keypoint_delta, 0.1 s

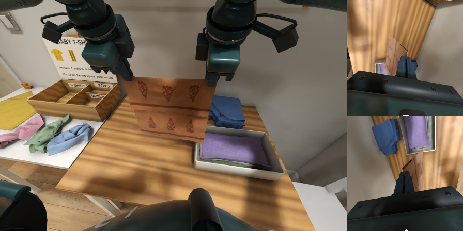R 94 156 305, 7 89 44, -14 45 -88, 2. L -123 157 338, 7 89 45, 14 -46 88, 2. Base. Head 10 42. Camera 1297, 0 67 74, 100 0 0

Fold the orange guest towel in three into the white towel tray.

R527496492501498501503495510 L527495491501500501503497510 B500500500 E500499
